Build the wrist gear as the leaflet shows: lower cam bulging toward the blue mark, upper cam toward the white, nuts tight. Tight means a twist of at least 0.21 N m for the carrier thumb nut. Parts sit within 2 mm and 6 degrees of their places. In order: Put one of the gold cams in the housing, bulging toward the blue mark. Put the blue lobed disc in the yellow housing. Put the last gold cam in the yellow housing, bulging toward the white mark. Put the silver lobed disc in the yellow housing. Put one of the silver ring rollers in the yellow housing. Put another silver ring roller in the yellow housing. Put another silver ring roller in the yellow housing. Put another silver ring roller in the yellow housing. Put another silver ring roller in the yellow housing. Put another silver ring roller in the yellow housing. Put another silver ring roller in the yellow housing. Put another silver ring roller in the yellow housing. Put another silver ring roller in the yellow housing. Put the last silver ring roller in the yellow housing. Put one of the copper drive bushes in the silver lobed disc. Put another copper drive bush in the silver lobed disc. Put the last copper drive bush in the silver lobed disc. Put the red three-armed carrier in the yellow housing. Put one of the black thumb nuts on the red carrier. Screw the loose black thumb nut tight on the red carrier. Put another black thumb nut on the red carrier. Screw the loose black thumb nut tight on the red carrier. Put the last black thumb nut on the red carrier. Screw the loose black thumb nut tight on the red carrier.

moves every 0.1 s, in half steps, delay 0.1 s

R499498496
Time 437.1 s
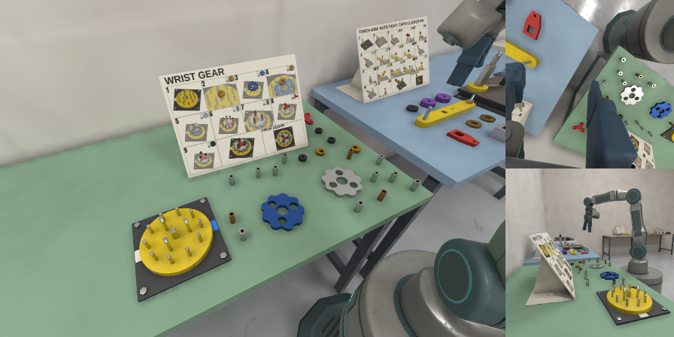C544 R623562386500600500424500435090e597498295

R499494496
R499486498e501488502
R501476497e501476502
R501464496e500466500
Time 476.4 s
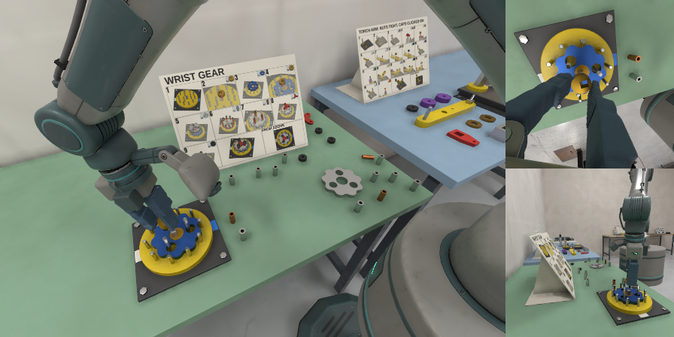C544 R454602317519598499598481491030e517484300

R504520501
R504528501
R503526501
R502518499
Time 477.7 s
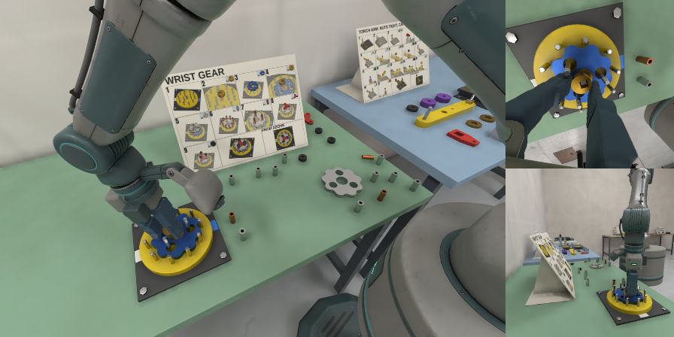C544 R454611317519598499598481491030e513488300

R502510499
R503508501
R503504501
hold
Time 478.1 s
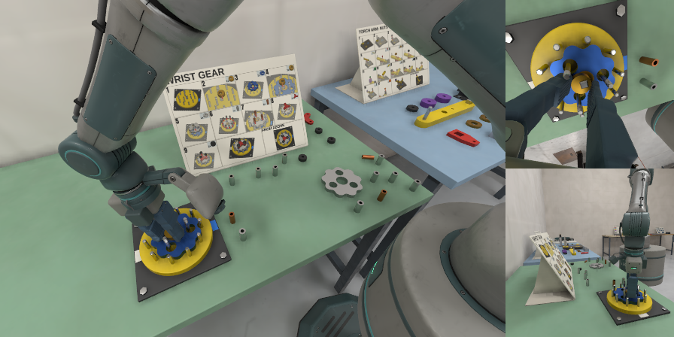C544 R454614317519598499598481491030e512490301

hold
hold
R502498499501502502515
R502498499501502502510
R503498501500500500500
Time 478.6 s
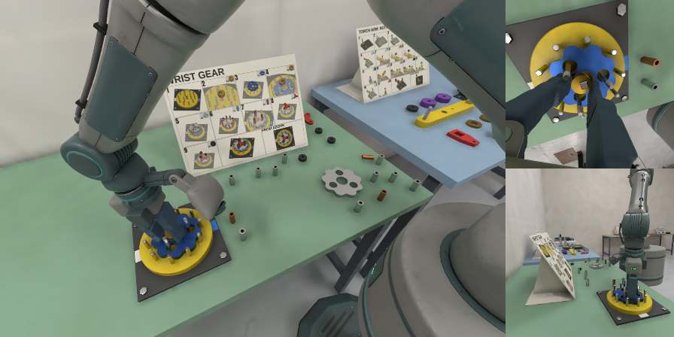C544 R454614317518598498598482490033e512490301

hold
R504498499
R506494498
R506484498
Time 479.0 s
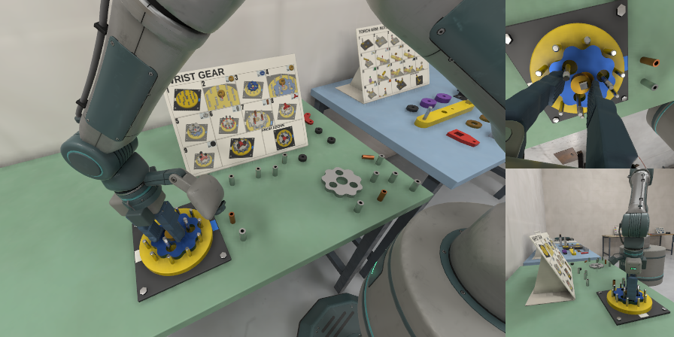C544 R454614317519598498598481491040e512490301

R504470499
R502452499
R502438499
R526442510500504500500
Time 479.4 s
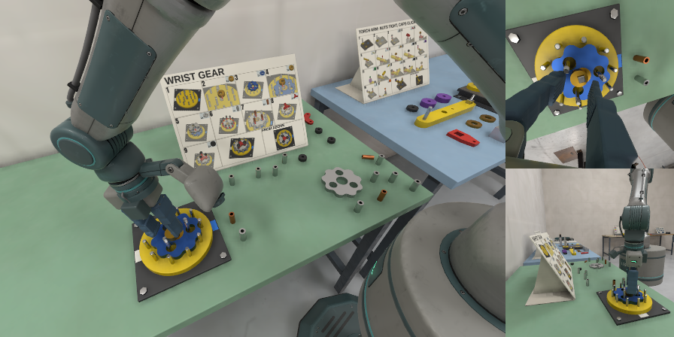C544 R454607317519598498598481491040e515487300

R568462529500510500500
R598482544500514500500
R610494549502518499500
R610502549502522499500
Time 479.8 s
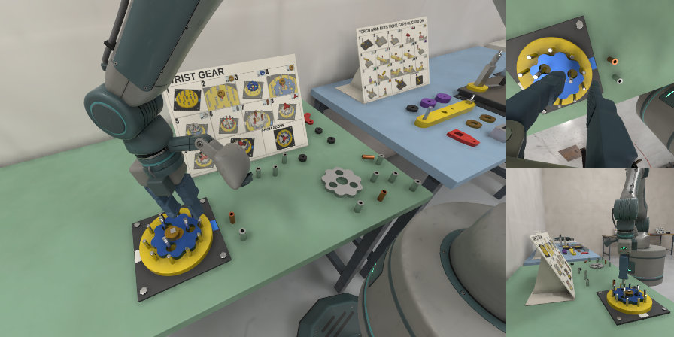C544 R469601324518598497597482483040e524477302

R609504547502524499500
R612506548501526497500
R612508548501528497500
R610510549501528497500
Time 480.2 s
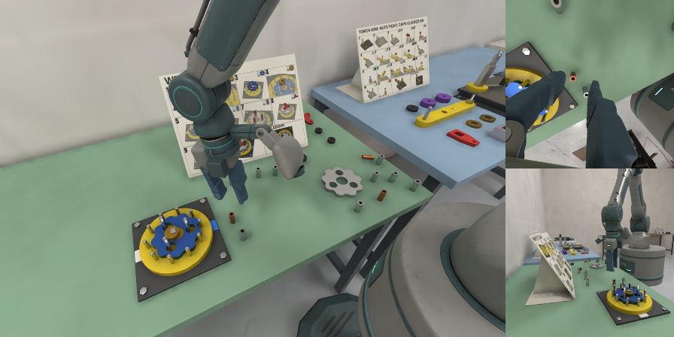C544 R493602334517598495592482465040e536468308

R610510549503528497500
R610512549504528499500
R611514546504528499500
R610514549501528497500
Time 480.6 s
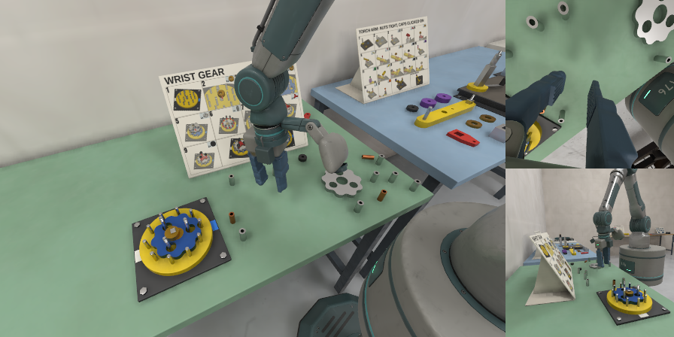C544 R517605344516598492582483445040e547464315

R610516549501528497500
R610518549503526497500
R608520547503522497500
R600522544501518497500
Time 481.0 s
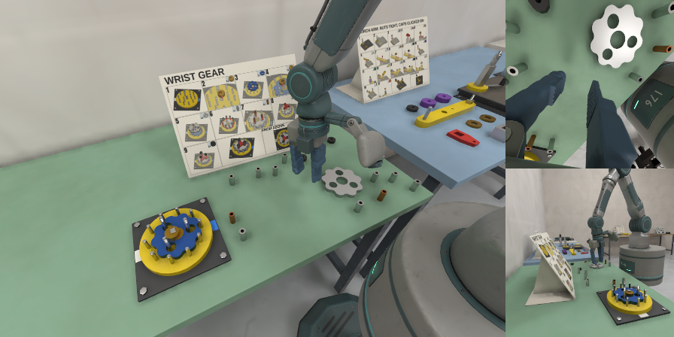C544 R540610355515598490569483430040e558463324

R591524540501516497500
R574526533503512497500
R551526521503508497500
R529520512501504497500
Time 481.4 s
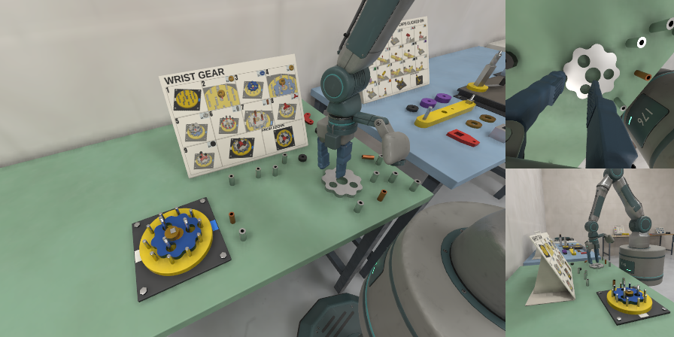C544 R558615363514598489561483423040e566465334

R512510505
hold
hold
hold
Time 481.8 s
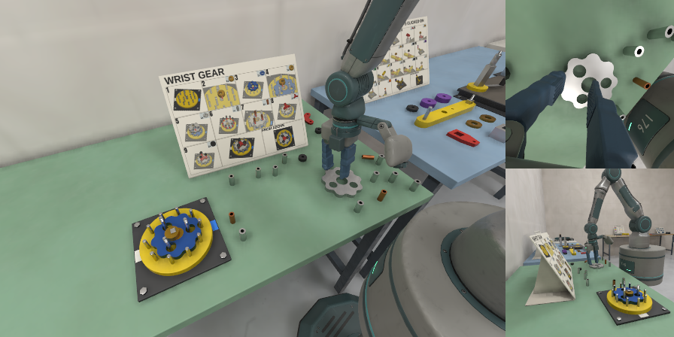C544 R561618364514598489560482422040e567467337

hold
R499498496
R497498497
hold
hold
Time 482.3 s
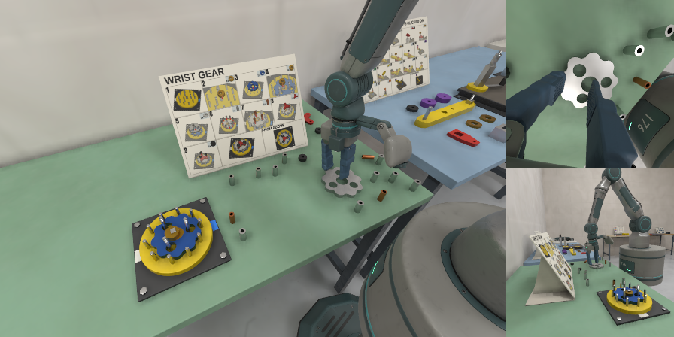C544 R561618364515598489560482422040e567467337

hold
R501506497500500500524
R504514499
R504514499
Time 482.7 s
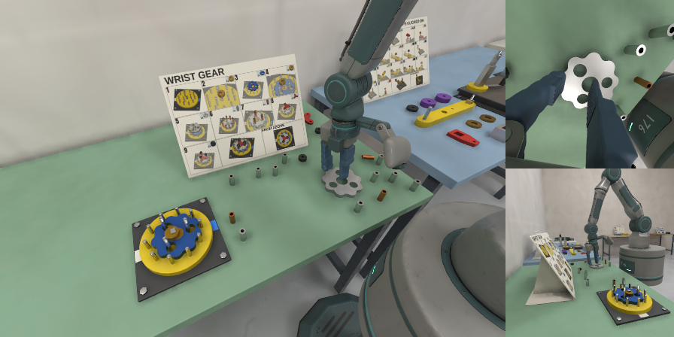C544 R561619364515598489560482422041e567468337

R502510499
R499508498
R499506498
R499502496
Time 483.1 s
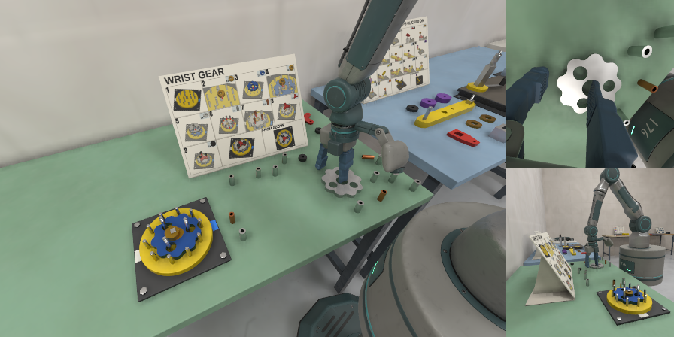C544 R561622364515598489560482422064e566470340

R499500496
R496498495
hold
R499500496
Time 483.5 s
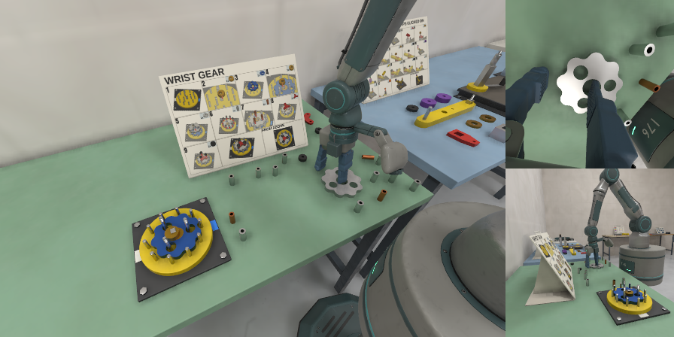C544 R560622364515598489560482422064e565470340

R499502496
R499504498497500505500
R501504497494500508500
R502500499496500506500
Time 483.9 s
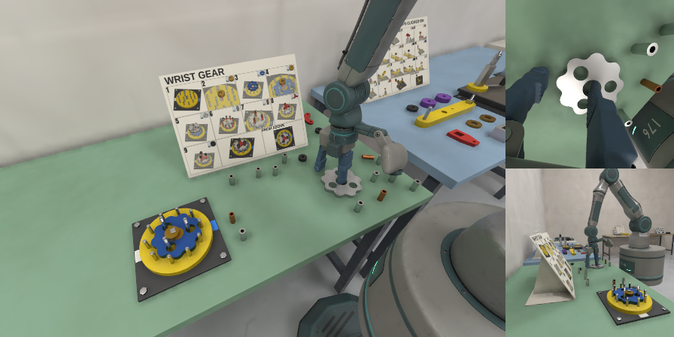C544 R560623363513598488560482422064e565471341

R502498499499500503500
hold
hold
R499498498500500500483
hold
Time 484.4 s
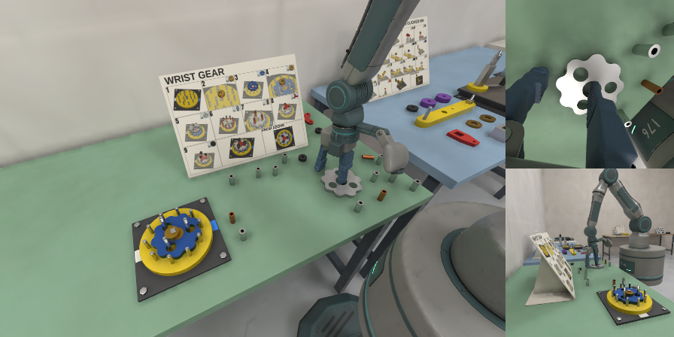C544 R560623364511598486561482422064e567471342

hold
hold
hold
hold
R499486496500500500496
